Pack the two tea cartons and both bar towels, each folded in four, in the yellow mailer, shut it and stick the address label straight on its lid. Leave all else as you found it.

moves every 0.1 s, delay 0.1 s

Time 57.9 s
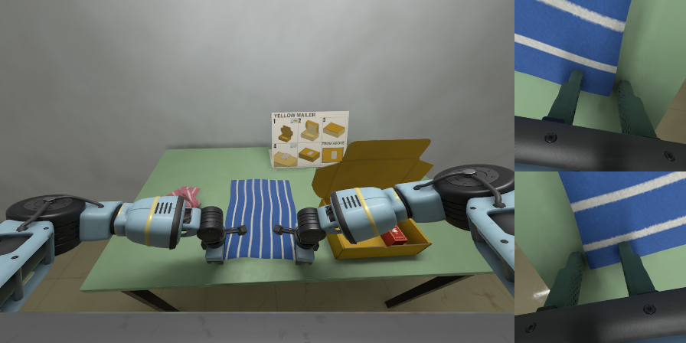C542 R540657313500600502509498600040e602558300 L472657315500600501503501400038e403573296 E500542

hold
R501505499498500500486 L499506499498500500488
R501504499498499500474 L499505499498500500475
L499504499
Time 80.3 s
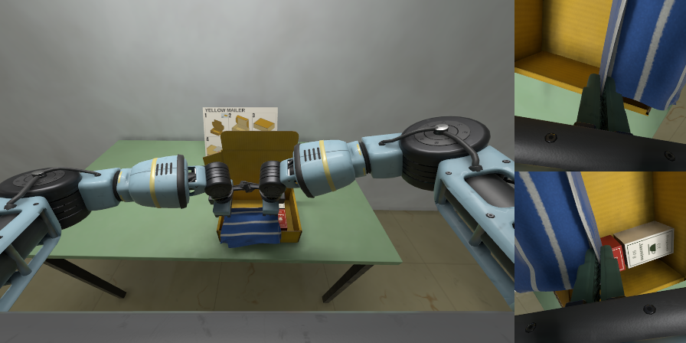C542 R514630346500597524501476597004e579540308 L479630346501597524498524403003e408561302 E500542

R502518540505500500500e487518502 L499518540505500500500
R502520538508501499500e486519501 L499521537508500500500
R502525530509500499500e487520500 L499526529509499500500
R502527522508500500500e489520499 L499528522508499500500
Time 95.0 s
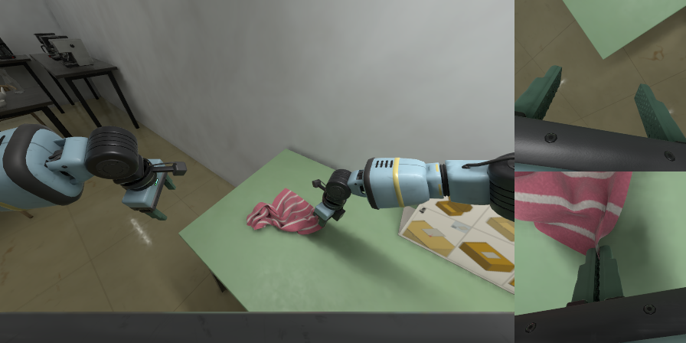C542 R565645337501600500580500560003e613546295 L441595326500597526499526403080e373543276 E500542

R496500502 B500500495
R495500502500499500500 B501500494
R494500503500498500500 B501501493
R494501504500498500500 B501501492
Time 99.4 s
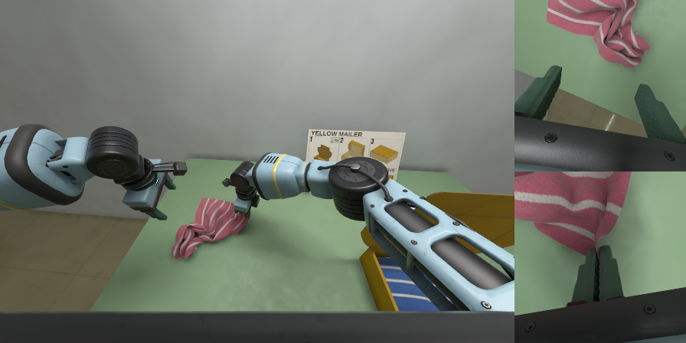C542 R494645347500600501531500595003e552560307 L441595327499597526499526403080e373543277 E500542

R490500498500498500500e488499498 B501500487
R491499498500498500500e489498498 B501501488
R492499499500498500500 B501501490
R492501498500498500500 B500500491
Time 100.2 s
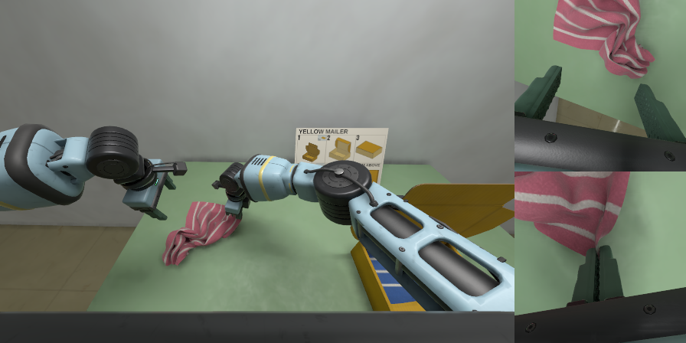C542 R486645346500600500524500597003e545561305 L441595327500597526499526403080e373543276 E500542

R498500500
B500500499
R500500499
R500500500
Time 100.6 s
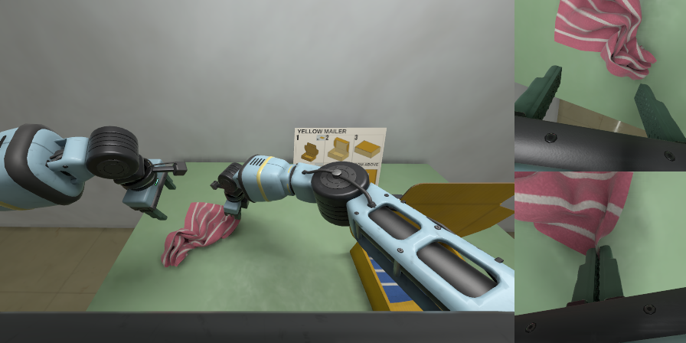C542 R485645345500600500523500597003e544561305 L441595327500597526499526403080e373543276 E500542

hold
hold
hold
hold
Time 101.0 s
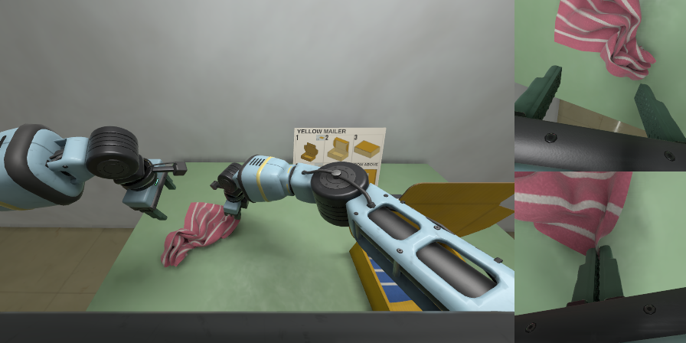C542 R485645345500600500523500597003e544561305 L441595327500597526499526403080e373543276 E500542

L499503503500500500470
L494518518497500500500
L488534534494501500500
L484543541493501500500
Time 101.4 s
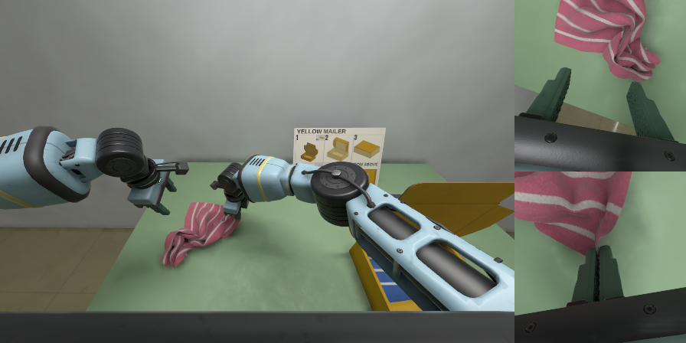C542 R484645345500600500523500597003e544561305 L439600332500597523499523403054e374544277 E500542

L484543542493500500500
L484543542494500500500
L485542542494501500500
L485541541494501500500e528515524
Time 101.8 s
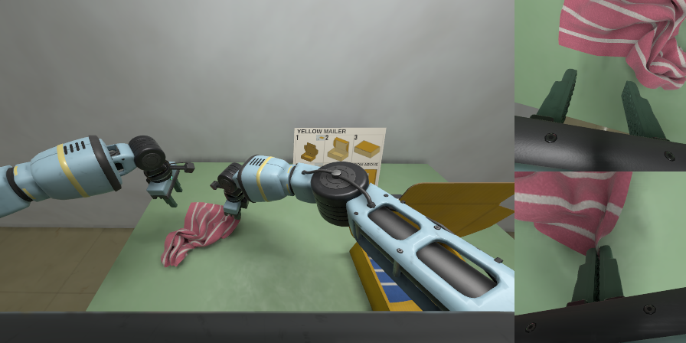C542 R485645345500600500523500597003e544561305 L433619350500599512499512401050e381552284 E500542

L486539539495501500500
L487533534496500500500
L490527528496500500500
L491523525497500500500
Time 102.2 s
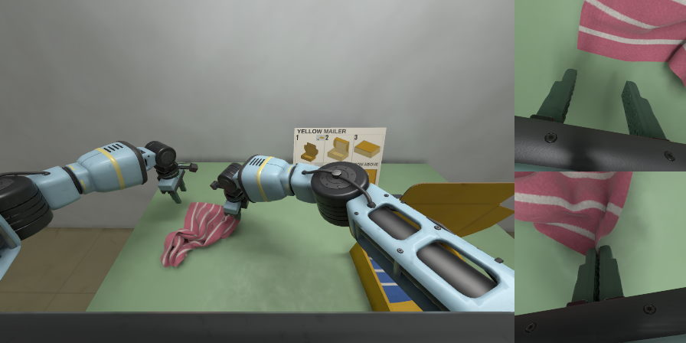C542 R485645345500600500523500597003e544561304 L427634365500600503498503400050e394559294 E500542

L493521521498501501500
L496512512499501501500
L499503504500500500500
hold
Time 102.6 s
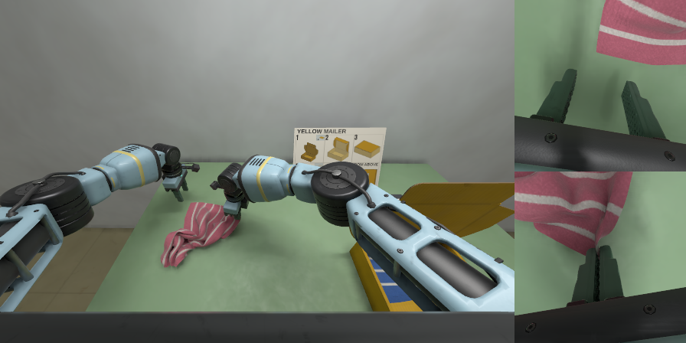C542 R484645345500600500523500597003e544561304 L425641372500600500497500400050e406565300 E500542

hold
hold
hold
L500500501
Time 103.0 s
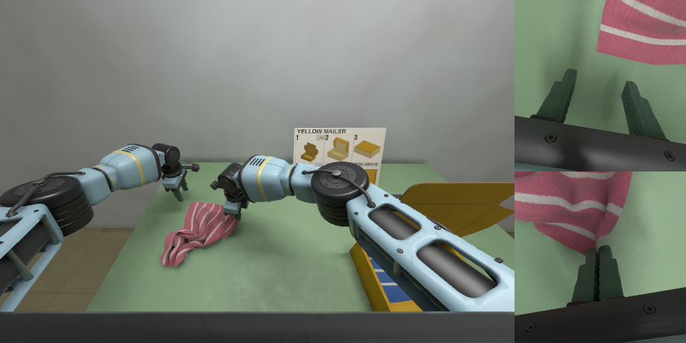C542 R485645345500600500523500597003e544561305 L425641372500600500497500400050e406565300 E500542

L500501501
L501501501
hold
hold
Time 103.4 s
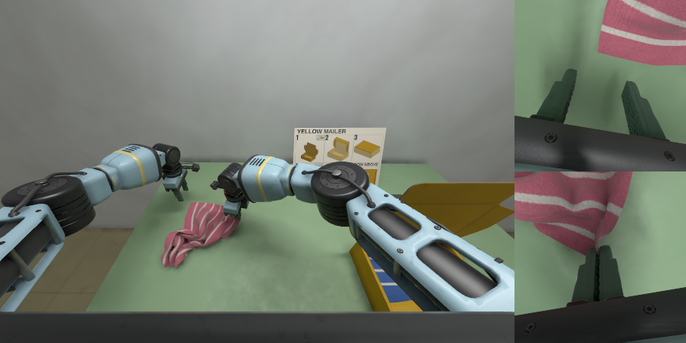C542 R485645345500600500523500597003e544561305 L425641373500600500497500400050e407565300 E500542

L512517498500499500488
L522533496500498500500
L518533496
L508521500
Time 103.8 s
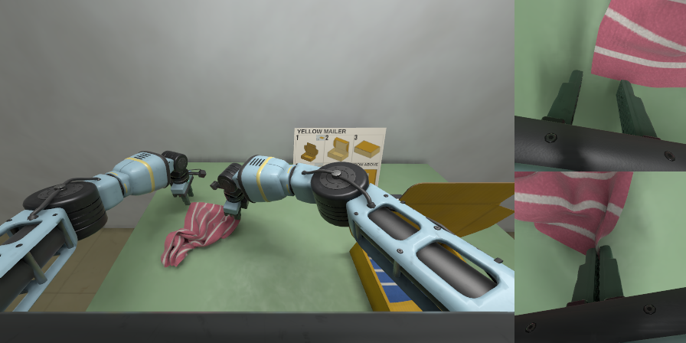C542 R485645345500600500523500597003e544561305 L430649372500600500498500400038e411569301 E500542

L503516500
L501514499
L500508499
L499503500
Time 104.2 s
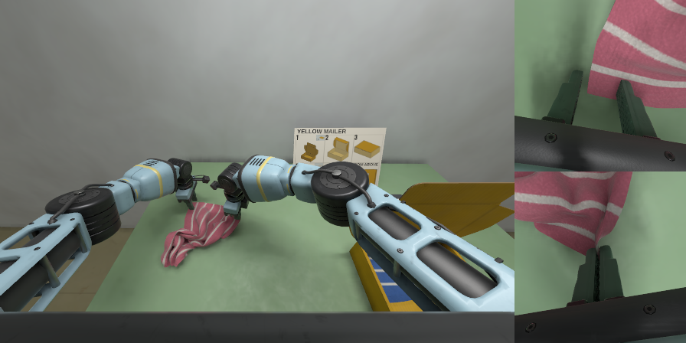C542 R485645345500600500523500597003e544561305 L432657372500600500499500400038e416574301 E500542

hold
hold
L500503500500500500487
L500503500500499500475
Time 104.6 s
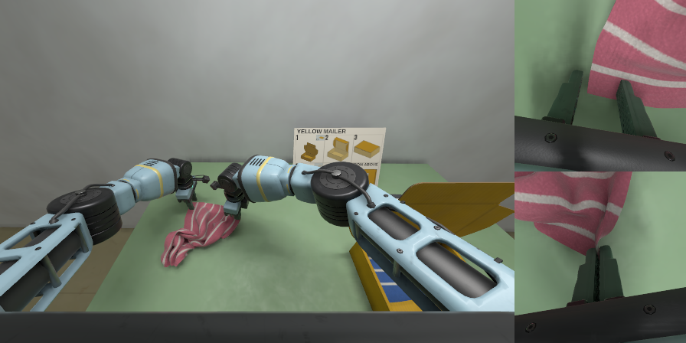C542 R484645345500600500523500597003e544561305 L432657372500600500499500400038e417574301 E500542

hold
L499504501501500500491
L499504501501500500493
hold
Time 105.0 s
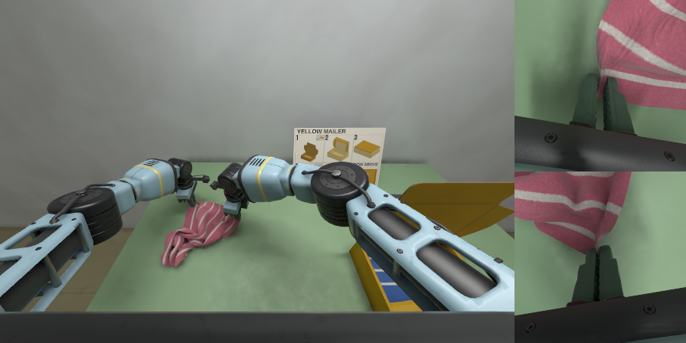C542 R484645345500600500523500597003e544561305 L432657372500600500500500400004e417574301 E500542

L499504500500501500495
hold
L499503500
L499501500
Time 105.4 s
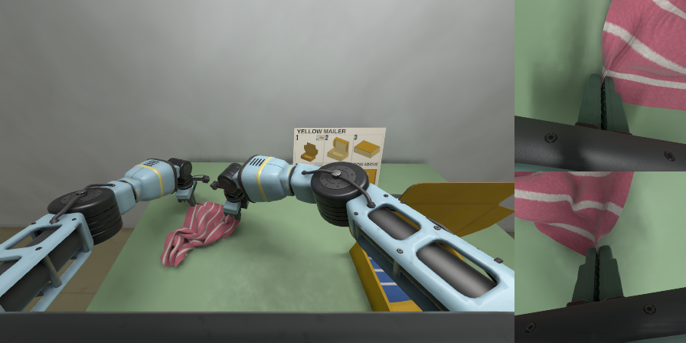C542 R484645345500600500523500597003e544561305 L432657372500600500499500400002e417574301 E500542

L499492500
L500482500e487486500
L500483500
hold
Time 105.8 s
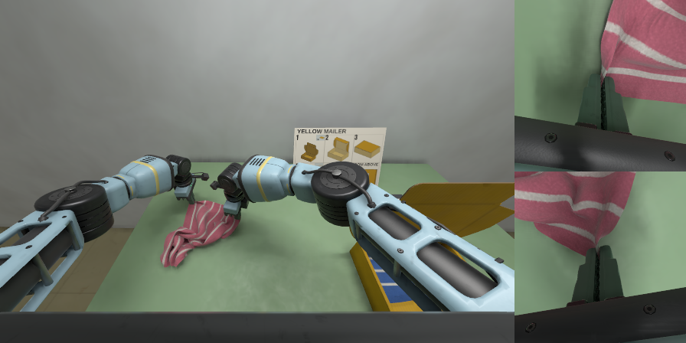C542 R485645345500600500523500597003e544561305 L432652372500600501499501400002e414571301 E500542

hold
hold
hold
R501497500 L500496499
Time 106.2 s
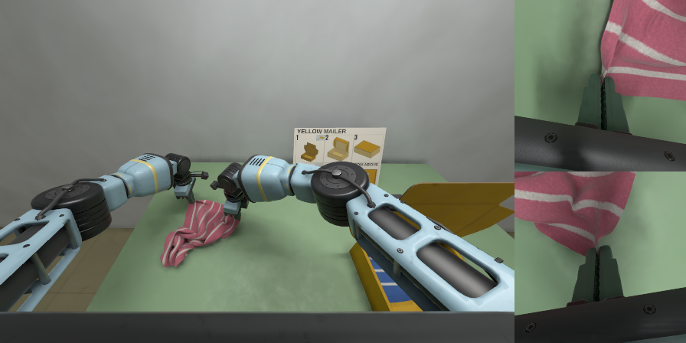C542 R484645345500600500523500597003e544561305 L432651372500600500499500400002e413570301 E500542

R508482504502500500500 L503478497502504500500
R516465508503500499500 L506458494503508500500
R519456510503500499500 L508447492503509499500
R520456509503500499500e523467506 L509448492503509499500
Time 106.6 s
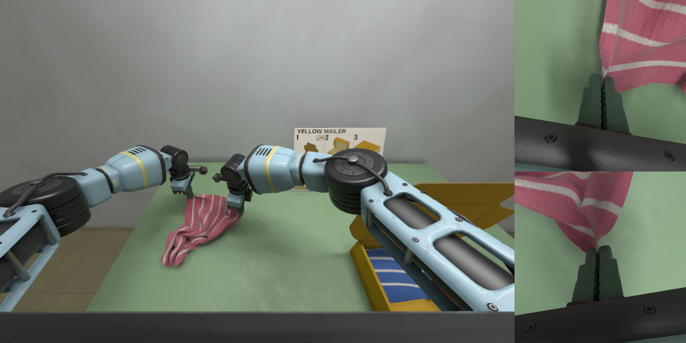C542 R489634348501600503523497597003e549555307 L433639370500600504492504400002e406565300 E500542

R521455510504499499500e524465505 L511449494504507499500
R522454510505498499500e525466502 L513448495505505500500e485473495
R524455510506498499500e527468500 L516449496505503500500e489474497
R526451511507497499500e528466497 L519447498507501499500e493475497
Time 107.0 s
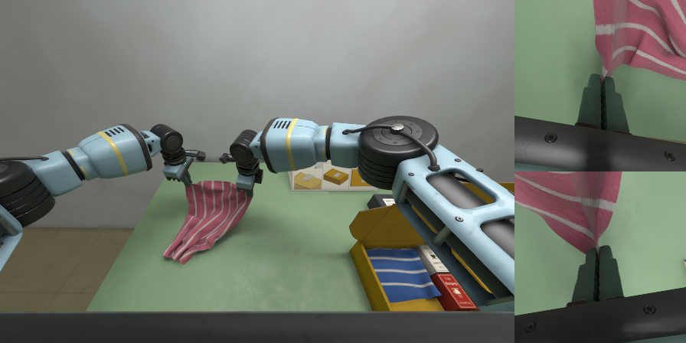C542 R498615352502599510521490597003e560540309 L438616367501599511482511402002e397553297 E500542

R528450511508496498500 L522449499508499499500e497478499
R529448512509496498500 L524447501509497499500e501477500
R530450512509495499500 L525449501509496499500e504478502
R530448512509495499500 L526448502509496499500e507478503
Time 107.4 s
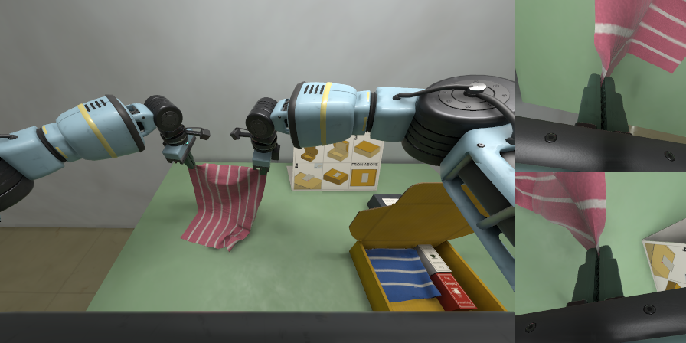C542 R511593357503597523516477596003e573526307 L448593367502597523485523404002e395543296 E500542

R531448512509495499500 L527449501509495499500e510478504
R531447512510495499500 L526448501510495499500e512476504
R531448512510495498500 L526448502510495499500e514476504
R530448512510495498500 L526448502510495499500e516475504
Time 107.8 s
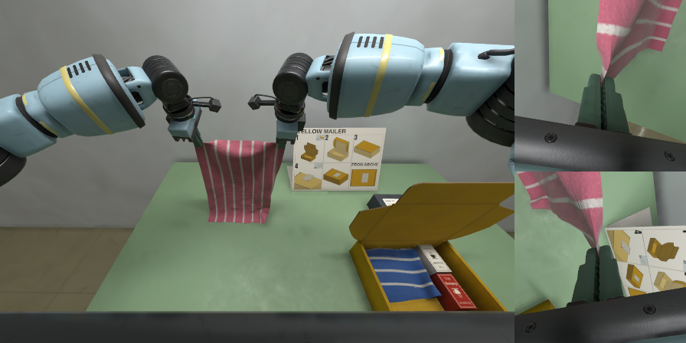C542 R524570362501593537508463593003e586514301 L459570367501593537492537408002e399533298 E500542

R529447512510495499500 L526448502510495499500e518474503
R528451511509496499500 L524451501509496499500
R518469507506498499500 L514469501506497499500
L504491501
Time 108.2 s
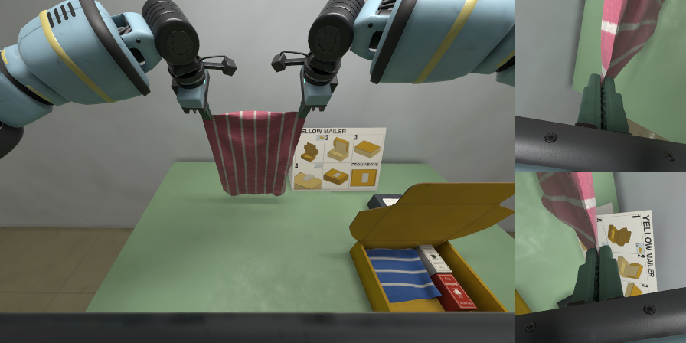C542 R536548367500587549501451587003e596506293 L470548368500587550499550413002e406522299 E500542

hold
hold
hold
L501499499
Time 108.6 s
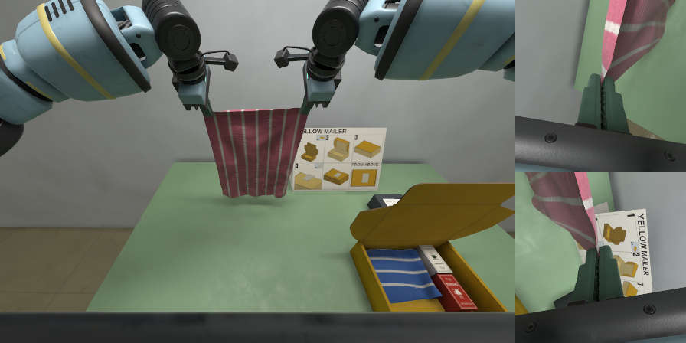C542 R537547367501587550500450587003e598505292 L470548368500587550500550413002e408521299 E500542

R501500499 L501499499
hold
L500500500
hold
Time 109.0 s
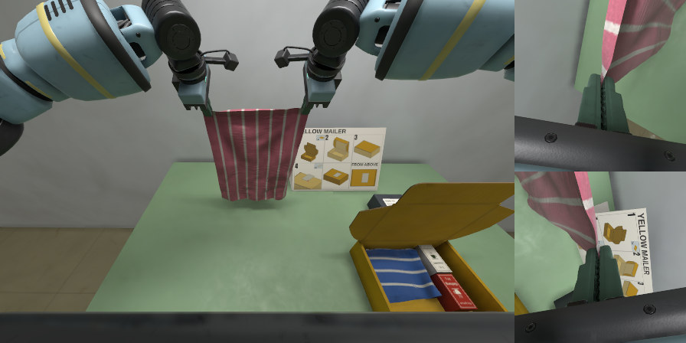C542 R537547367500587550501450587003e598505292 L471547368500586550500550414002e408520299 E500542

hold
hold
B493499500
B480499499
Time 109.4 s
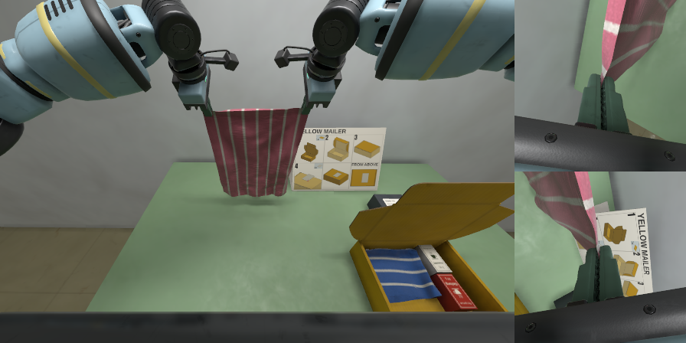C542 R537547367501587550501450587003e598505292 L471547367500587550500550413002e408520299 E500542

R501499496 B464498498
B452497497
B445496497
B442495497
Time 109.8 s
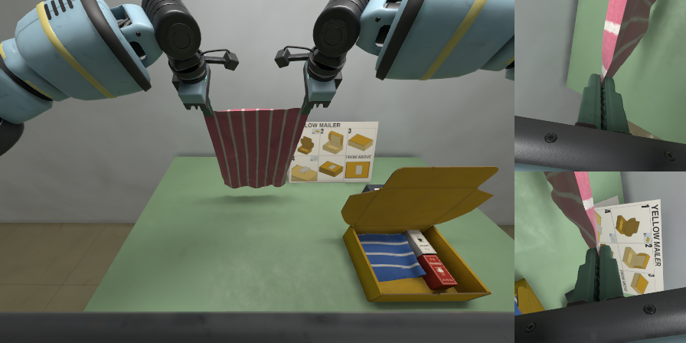C542 R537547367501587550501450587003e597505295 L471547367500587550500550413002e407520302 E500542

B445495498
B453497498
B464498498
B478498499
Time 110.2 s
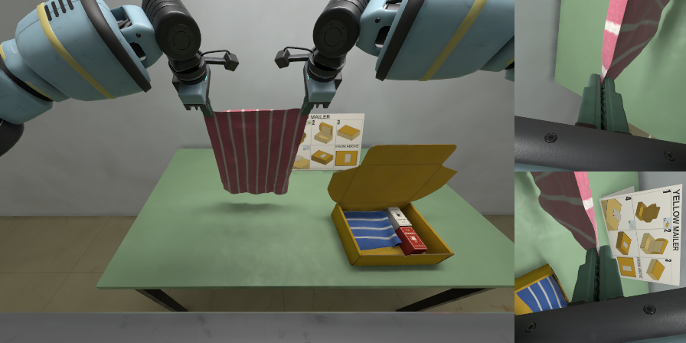C542 R537547367500586550501450586003e597506295 L471547368500586551500551414002e407520302 E500542

L499502504
hold
hold
hold
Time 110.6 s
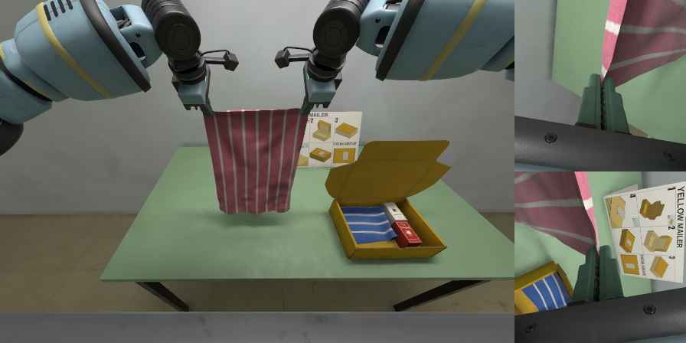C542 R537548367500587550501450587003e598505292 L470548367500587550500550413002e407520298 E500542

hold
hold
hold
hold
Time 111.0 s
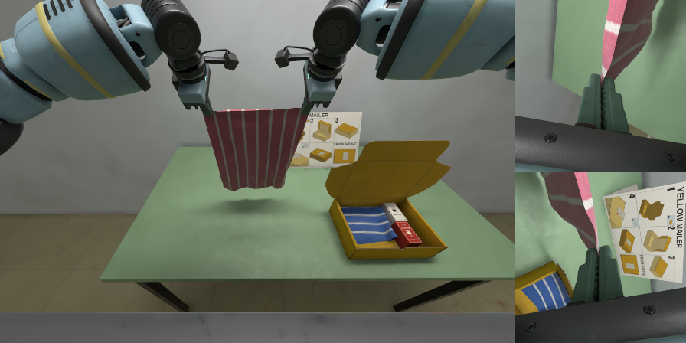C542 R537547367500587550501450587003e598505293 L471547368500586550500550414002e408520300 E500542

hold
hold
hold
R500500500 L500500500
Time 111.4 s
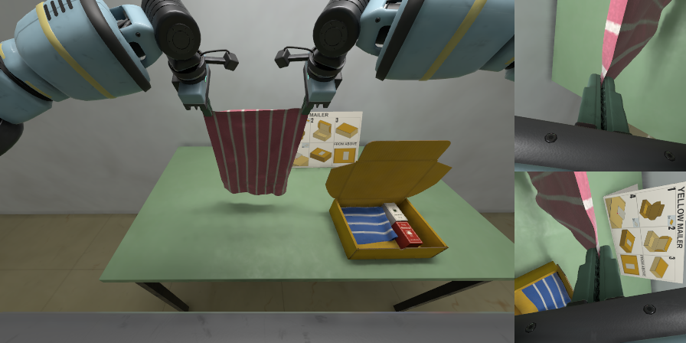C542 R537547367500587550501450587003e598505292 L471547367500586550500550414002e408520299 E500542

R500501500 L500501500
R500512496498500500500 L500512496498500500500
R500526489496500500500 L500526489496500500500
R500534485495500500500 L500534484495500500500
